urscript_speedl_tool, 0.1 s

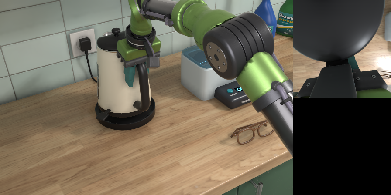R -47 455 760, -14 96 23, 86 0 51, 28. Camera 615, -2 56 83, 100 4 0

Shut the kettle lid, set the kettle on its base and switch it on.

speedl(in_tool([0.012, 0.001, -0.008, 0.00, 0.00, 0.00]), a=5)
rq_move(255)
